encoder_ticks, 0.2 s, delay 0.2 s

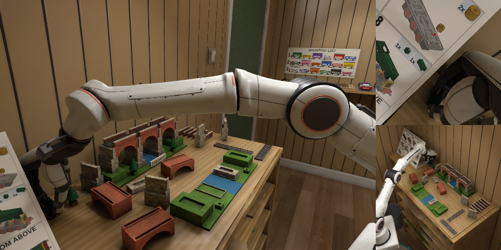R joints -47 52 45 -25 52 4, 652 623 46, 2 2 -100, 82 57 3, 19, tips 21 45 176, 34 85 179, 9 86 178, -14 58 85, -30 58 77. Torso joints 423. Base. Camera 72 667 417, 74 -59 -32, -62 -79 2
1512,2640,2565,1765,2645,2093,19,21,45,176,34,85,179,9,86,178,-14,58,85,-30,58,77,423,0,0,2048

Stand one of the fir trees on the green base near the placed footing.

1512,2644,2530,1759,2683,2074,4,22,51,175,33,81,177,9,83,176,-15,60,80,-30,59,73,423,0,0,2048
